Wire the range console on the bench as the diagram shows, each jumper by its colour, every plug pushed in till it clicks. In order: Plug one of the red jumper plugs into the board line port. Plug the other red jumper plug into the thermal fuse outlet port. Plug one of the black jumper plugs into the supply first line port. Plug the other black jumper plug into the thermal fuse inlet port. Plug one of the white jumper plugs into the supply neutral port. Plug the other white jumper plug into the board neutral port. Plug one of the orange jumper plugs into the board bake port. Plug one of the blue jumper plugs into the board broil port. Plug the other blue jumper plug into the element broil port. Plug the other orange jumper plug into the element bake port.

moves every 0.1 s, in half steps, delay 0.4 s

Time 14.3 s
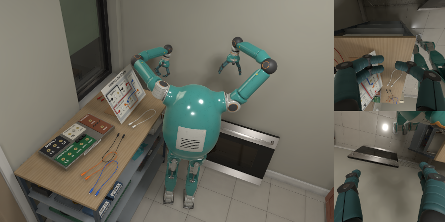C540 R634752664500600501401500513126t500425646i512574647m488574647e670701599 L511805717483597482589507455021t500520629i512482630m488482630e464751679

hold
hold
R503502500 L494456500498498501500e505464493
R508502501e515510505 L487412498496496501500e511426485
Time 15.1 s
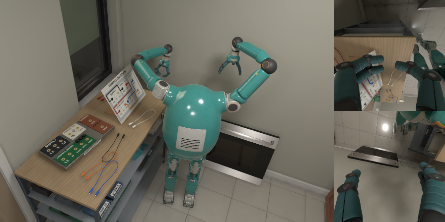C540 R634753664500600501401500513126t500425646i512574647m488574647e670701599 L511802717482597481589507455021t500520629i512482630m488482630e465748679

R524510503e528522505 L416460492481482506500e506456476
R531510502 L400466489484484506500e502452469
R538516504 L383474485488488505500e494458466
R541516504 L376484483491492502500e484474466
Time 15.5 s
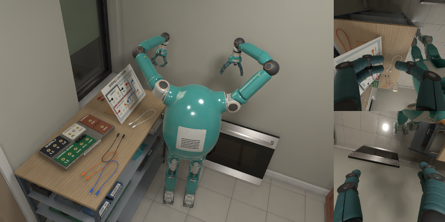C540 R638754664500600501401500513126t500425646i512574647m488574647e676705601 L502780716482593469593507465021t500520629i512482630m488482630e468731674

R540516503 L375492482494496502500e478488472
R541516504 L374500483e472500474
R542516503 L375502482500502503500e465510475
R541518504e517518493 L377508481501506502500
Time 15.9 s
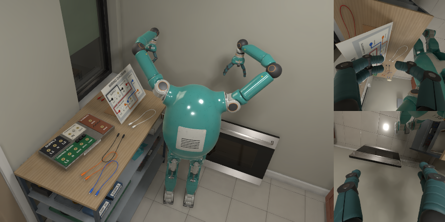C540 R645757665500600501401500513126t500425646i512574647m488574647e682709601 L480772714483588457597507476021t500520629i512482630m488482630e468721667

R538514504 L378512479504508499500
R535512504 L377518478507508499500e454530471
R532512504 L380526475508510501500e455532470
R527510503 L381532474510512499500e454536466
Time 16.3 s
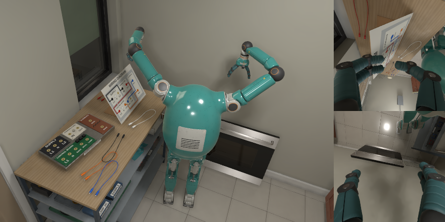C540 R654761666500600500401500513126t500425646i512574647m488574647e687715600 L452771710483587454597507478021t500520629i512482630m488482630e461721662

R520508501 L387540471511512498500
R514506501 L396546469511512498500
R508504501 L414546472509512498500
L454526484506508498500e480522480
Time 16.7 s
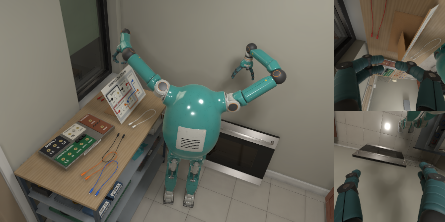C540 R662764667500600501401500513126t500425646i512574647m488574647e690718599 L425775705482590459596507472021t500520629i512482630m488482630e452727655

hold
L501500502501500502500
hold
R500500500
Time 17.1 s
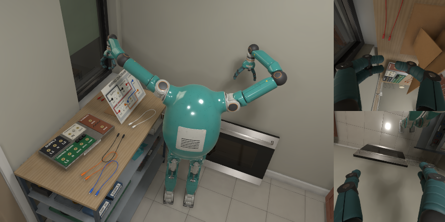C540 R665765667500600501401500513126t500425646i512574647m488574647e692720599 L402785698481593468593506464021t500520629i512482630m488482630e444734649

hold
Le505492503
hold
Le510486502
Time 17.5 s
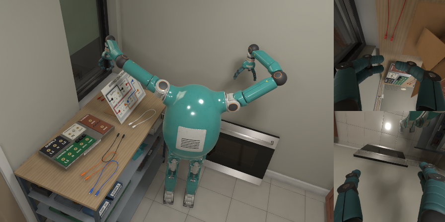C540 R666765667500600501401500513126t500425646i512574647m488574647e692720599 L401786698481593470593507463021t500520629i512482630m488482630e443736648

hold
Le510484505
hold
hold
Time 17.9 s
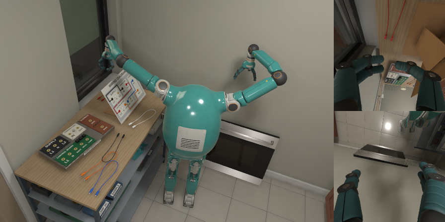C540 R666765667500600501401500513126t500425646i512574647m488574647e692720599 L401786698481593470593507463021t500520629i512482630m488482630e443735648

hold
hold
hold
hold
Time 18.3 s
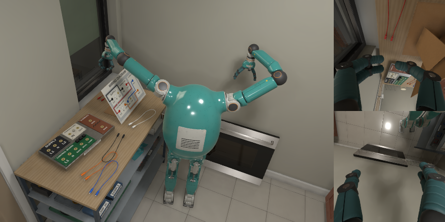C540 R666765667500600501401500513126t500425646i512574647m488574647e692719598 L401785698481593470593507463021t500520629i512482630m488482630e445731648

L471528485506506498500
L442560471509512495500e466538464
L432586462510514494500e459552453
L439598461513514494500e461550449
L454604463514512495500e469538450
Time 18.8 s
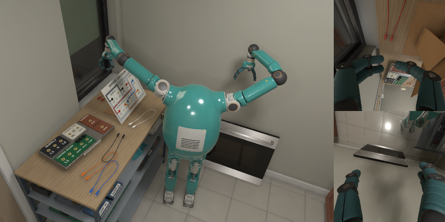C540 R666765667500600501401500513126t500425646i512574647m488574647e692719598 L400786698481594470592507462021t500520629i512482630m488482630e445732649

L470614465510510496500e478530466
L483616475507508496500
L490610482507506496500
L495594488
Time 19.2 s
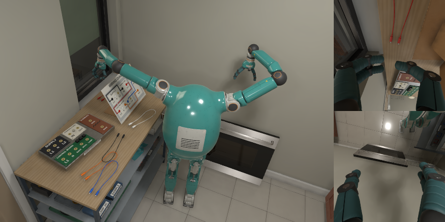C540 R665765667500600501401500513126t500425646i512574647m488574647e692720598 L387806690483597480589506454021t500520629i512482630m488482630e437741640

L499572493
L503538497
L500512497
hold
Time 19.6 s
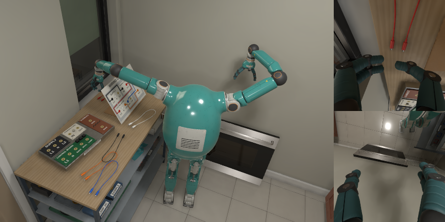C540 R666765667500600501401500513126t500425646i512574647m488574647e692720599 L383830685484598486586507450021t500520629i512482630m488482630e435747636

L500500500
L503502503
L506512513500504500500
L510524520500506500500
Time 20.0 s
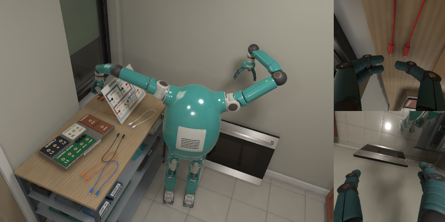C540 R666765667500600501401500513126t500425646i512574647m488574647e692720599 L383837684484598487586507450021t500520629i512482630m488482630e435749639

L510530520500506500500
L509532516503506500500
L505528509
L502524506500502500500
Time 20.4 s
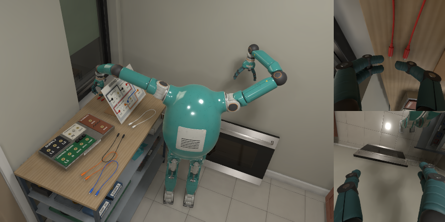C540 R666765667500600501401500513126t500425646i512574647m488574647e692720599 L384839686484598487585507448021t500520629i512482630m488482630e435749640

L495516507
L491510508
L488512508
L490514506t500500501
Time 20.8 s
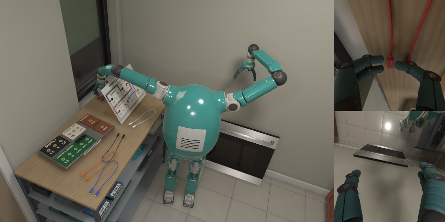C540 R666765667500600501401500513126t500425646i512574647m488574647e692720599 L386846689484598488583507445021t500520629i512482630m488482630e436752644

L491512502
hold
hold
hold
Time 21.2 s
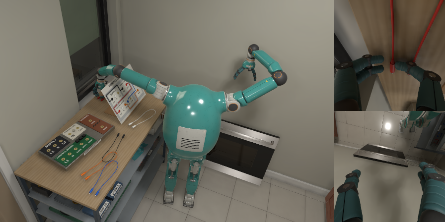C540 R666765667500600501401500513126t500425646i512574647m488574647e692720599 L384848690484598488583507445021t500519629i512482630m488482630e437755648

hold
Li500499501
hold
L497506497t500501501
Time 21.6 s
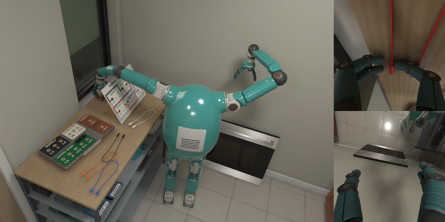C540 R666765667500600501401500513126t500425646i512574647m488574647e692720599 L383849691484598488583507445020t500519629i512482630m488482630e437757649

L495510494e496508493
hold
hold
Lt500501502
Li500498502
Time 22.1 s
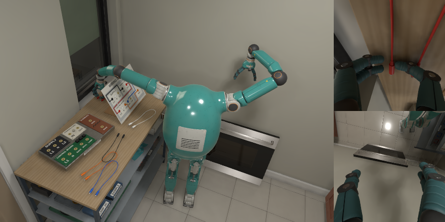C540 R666765667500600501401500513126t500425646i512574647m488574647e692720599 L383849691484598489583507445020t500519629i512482630m488482630e437757649

Lt500497501i500503501m500504500
Lt500496501i500504501m500505500
Li500504501m500505500
Lt500497501i500504501m500505500
Lt500498501i500504501m500505500
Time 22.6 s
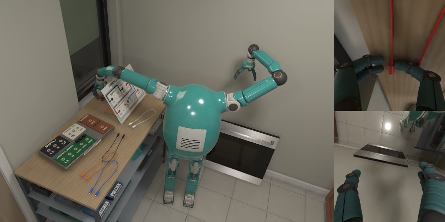C540 R666765667500600501401500513126t500425646i512574647m488574647e692720598 L383849690484598489583507445020t500519629i512482630m488482630e437757648

Lt500498501i500504501m500505500
L499508498t500502501i500504501m500501500
Li500504501m500499500
Li500504501
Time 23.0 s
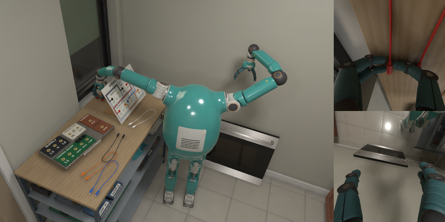C540 R666765667500600501401500513126t500425646i512574647m488574647e692720599 L383849690484598489583507445011t500515628i512486629m488487631e437757648

hold
Li500503501
Lt500496499i500501500m500503498
Lt500490495i500506497m500509495
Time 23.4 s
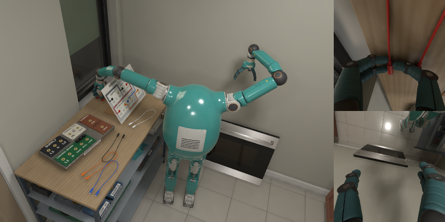C540 R666765667500600501401500513126t500425646i512574647m488574647e692720598 L383849690484598489583507445008t500515628i512491629m488489631e437758648

Lt500484491i500511494m500514492
Lt500483490i500512493m500515491
hold
Li500512494m500516491
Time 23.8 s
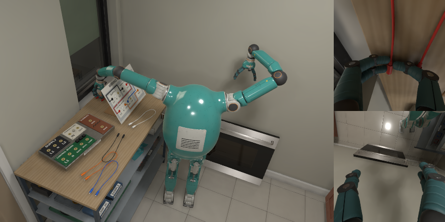C540 R666765667500600501401500513126t500425646i512574647m488574647e692720598 L383849690484598489583507445007t500515628i512493629m488489631e437758648

hold
hold
L503466503
L508424509500496500500
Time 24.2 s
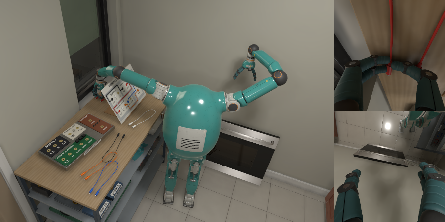C540 R666765667500600501401500513126t500425646i512574647m488574647e692720598 L383849690484598489583507445003t500512628i512494628m488489630e437758648

L517396520500486500500t500486491i500511494m500514492
L531392532502476499500t500487492i500510495m500513493
L542400545503466497500t500485491i500511494m500515492
L553412554505460496500t500483489i500513492m500516490
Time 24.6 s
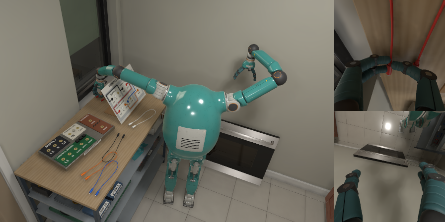C540 R665765667500600500401500513126t500425646i512574647m488574647e692720599 L383844691484598488583507445003t500512628i512494629m488490631e437756647

L564422561507458496500t500482488m500517490
L570430564507456496500i500514491
L578438567509454498500
L582444569509454498500t500485490i500511493m500515491
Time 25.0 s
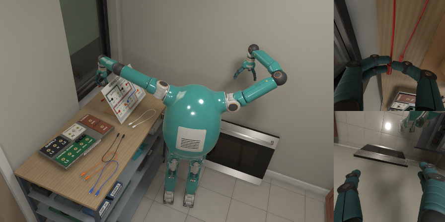C540 R666765667500600501401500513126t500425646i512574647m488574647e692720598 L391822699488598488593507464003t500512629i512494630m488490631e437748644

L583450568510454499500t500487492i500510495m500514493
L586454568511452501500e526474530
L588456567511452501500m500514492
L589458565511452501500
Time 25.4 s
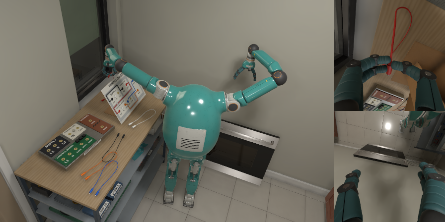C540 R666765667500600501401500513126t500425646i512574647m488574647e692720598 L407807713493599491600507497003t500512629i512495630m488490631e441744650

L591458564513452502500
L589462563512452505500
L588464558514452507500
L586464552512452508500
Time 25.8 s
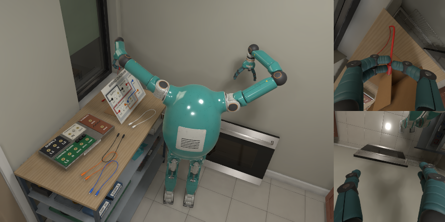C540 R666765667500600500401500513126t500425646i512574647m488574647e692720599 L426797728495600497594506533003t500512630i512495630m488490632e446739656

L575464543514452509500t500486491
L569466536512452511500
L554468522512454514500e540470518
L538468507512454516500t500485490i500511493m500514491
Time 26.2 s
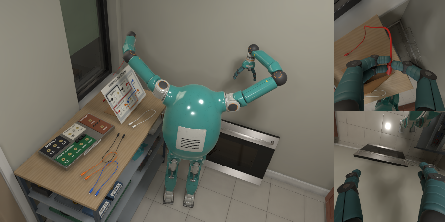C540 R666765667500600501401500513126t500425646i512574647m488574647e692720599 L445788742490599504576505564003t500512630i512495630m488490632e454735664

L508470479514456519500t500486491i500510494m500514492
L478476453511460522500t500485490i500511493m500514491
L445482431509468519500
L426490419507476517500t500483489i500512492m500516490
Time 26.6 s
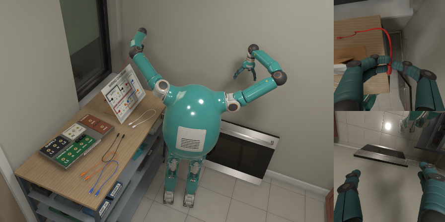C540 R666765667500600501401500513126t500425646i512574647m488574647e692720599 L459780748478597508549504587003t500512630i512495630m488490632e463729669

L416498414503484516500t500484489
L416502417502488514500t500485490i500511493m500515491
L416506417502490511500t500486491m500514492
L416508417502492511500i500510494
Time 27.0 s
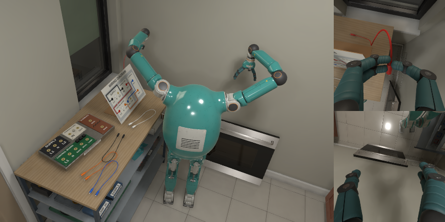C540 R666765667500600501401500513126t500425646i512574647m488574647e692720598 L451775737461592508523501597003t500512630i512495630m488490632e459724662

L417508418502492511500
L426508424501492510500
L442506437501488510500
L459502453501486510500
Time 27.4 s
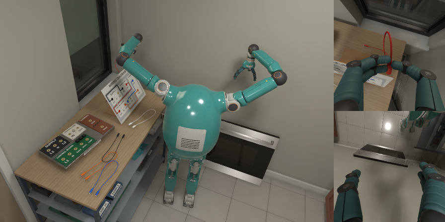C540 R666765667500600501401500513126t500425646i512574647m488574647e692720599 L433776718452587506514500599003t500512630i512495630m488490632e444729644

L480500475
L493500492
hold
hold
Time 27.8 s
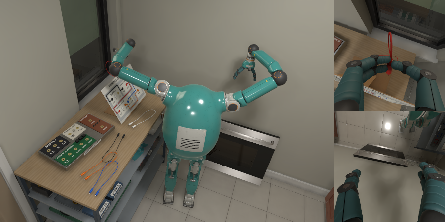C540 R665765667500600501401500513126t500425646i512574647m488574647e692720599 L418777703444583504507499600003t500512630i512495630m488490632e435740629

hold
hold
hold
hold
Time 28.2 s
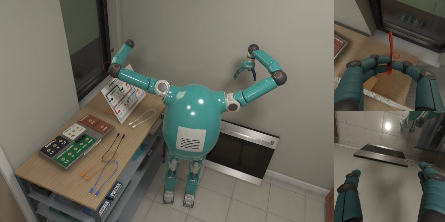C540 R666765667500600501401500513126t500425646i512574647m488574647e692720599 L416777701443582503505500600003t500512630i512495630m488490632e434742627

hold
hold
B497501505
B488503518
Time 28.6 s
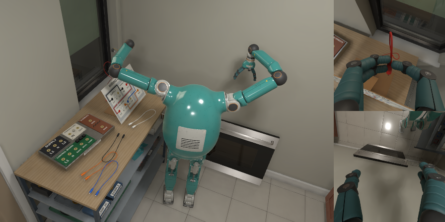C540 R666765667500600501401500513126t500425646i512574647m488574647e692720599 L416777701443582503505500600003t500512630i512495630m488490632e434742627

L499500496500498500500 B476506535
B466508550
B459509560
B456510565
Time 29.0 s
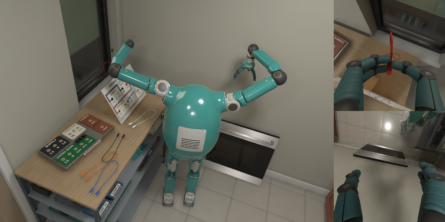C540 R665765668500600500401500511126t500425646i512574647m488574647e692720599 L415777699443582502503500600003t500512630i512495630m488490632e434742626

B457510564
B462509557
B469507546
B479505532
